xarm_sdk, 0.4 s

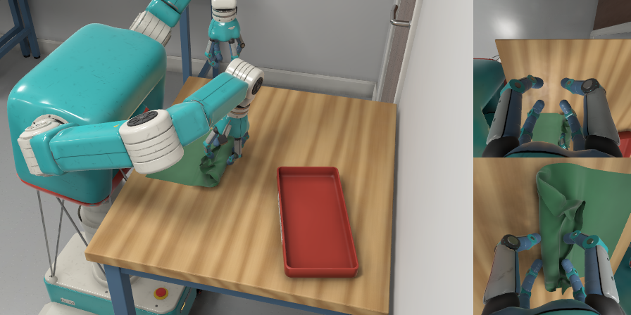R 395 -57 26, -22 -1 -98, -73 67 16, 51, tips 0 -32 123, 32 0 123, 0 32 123, -32 0 123. L 311 211 109, 1 0 -100, 66 75 1, 41, tips 0 27 123, 27 0 123, 0 -27 123, -27 0 123. Camera 730 -1033 856, -23 74 -64, 95 30 1
right.set_servo_cartesian([395.1, -56.6, 26.2, 171.0, -8.6, -131.0])
right.set_gripper_position(341)
right.move_thumb(0.0, -32.1, 123.2)
right.move_index(32.0, 0.0, 122.9)
right.move_middle(0.0, 31.9, 123.0)
right.move_ring(-32.0, 0.0, 122.7)
left.set_servo_cartesian([310.9, 211.2, 109.4, 179.4, 0.4, 138.5])
left.set_gripper_position(275)
left.move_thumb(0.0, 27.1, 123.0)
left.move_index(27.2, 0.0, 123.2)
left.move_middle(0.0, -27.1, 122.8)
left.move_ring(-26.7, 0.0, 122.8)

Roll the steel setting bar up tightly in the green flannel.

right.set_servo_cartesian([393.2, -56.2, 24.2, 165.8, -13.9, -130.0])
right.set_gripper_position(340)
right.move_thumb(0.0, -32.4, 123.0)
right.move_index(31.8, 0.0, 122.9)
right.move_middle(0.0, 31.8, 123.1)
right.move_ring(-32.6, 0.0, 122.6)
left.set_servo_cartesian([310.3, 211.3, 109.6, 179.4, 0.4, 138.5])
left.set_gripper_position(272)
left.move_thumb(0.0, 26.9, 123.0)
left.move_index(27.3, 0.0, 123.3)
left.move_middle(0.0, -26.9, 122.7)
left.move_ring(-27.6, 0.0, 123.3)
